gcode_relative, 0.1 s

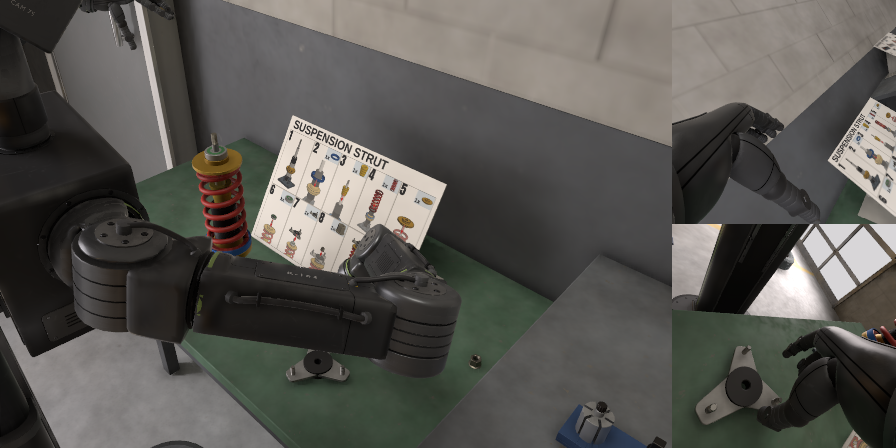R 385 -138 86, 0 0 -100, -71 70 0, 39, tips 13 8 104, 17 84 105, 4 34 54, -9 34 91, -17 31 46. L 400 451 461, 41 -43 -81, -71 41 -57, 81, tips 13 10 103, 18 -89 104, 3 -90 105, -11 -90 102, -24 -88 86. Base. Camera -37 -694 835, 51 63 -59, 78 -63 0

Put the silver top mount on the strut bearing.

T1 G91 G1 X-0.3 Y1.4 Z-8.7 A0.0 B0.0 C0.0 S38.5
